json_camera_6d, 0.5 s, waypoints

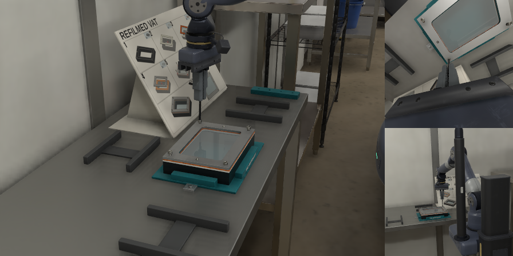R 19 -81 1171, 1 91 40, -60 33 -73, 4. Base. Camera 1382, -1 -91 -40
{"arm": {"position": [0.019, -0.081, 1.171], "rotation": [0.803, 0.236, -0.547, -0.596, 0.329, -0.733], "gripper": 0.004}, "base": [0.000, 0.000, 0.000]}

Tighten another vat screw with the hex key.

{"arm": {"position": [0.019, -0.079, 1.172], "rotation": [-0.102, 0.402, -0.910, -0.995, -0.035, 0.096], "gripper": 0.000}, "base": [0.000, 0.000, 0.000]}
